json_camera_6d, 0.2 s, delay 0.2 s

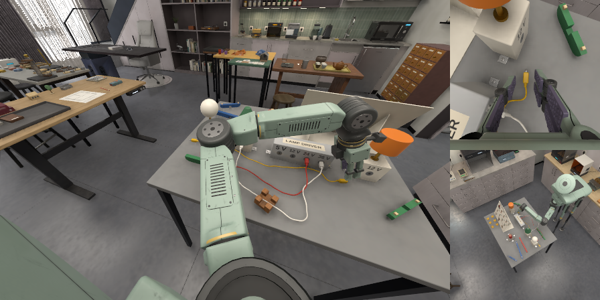R 438 71 534, 44 66 61, 1 67 -74, 35. Base. Camera 482, 0 -74 -67
{"arm": {"position": [0.438, 0.071, 0.534], "rotation": [0.898, -0.334, -0.286, 0.013, 0.669, -0.743], "gripper": 0.035}, "base": [0.000, 0.000, 0.000]}

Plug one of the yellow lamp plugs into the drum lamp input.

{"arm": {"position": [0.438, 0.088, 0.548], "rotation": [0.898, -0.311, -0.312, -0.026, 0.670, -0.742], "gripper": 0.026}, "base": [0.000, 0.000, 0.000]}
